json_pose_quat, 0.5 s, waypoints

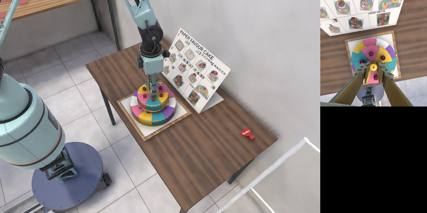R 629 -189 168, 0 0 -100, -33 -95 0, 26. Base. Camera 265 -797 971, 33 49 -80, 83 -56 0
{"arm": {"position": [0.629, -0.189, 0.168], "rotation": [0.001, -0.986, 0.165, -0.001], "gripper": 0.026}, "base": [0.000, 0.000, 0.000]}

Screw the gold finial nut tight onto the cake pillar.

{"arm": {"position": [0.629, -0.189, 0.166], "rotation": [0.001, -0.836, 0.549, -0.001], "gripper": 0.000}}
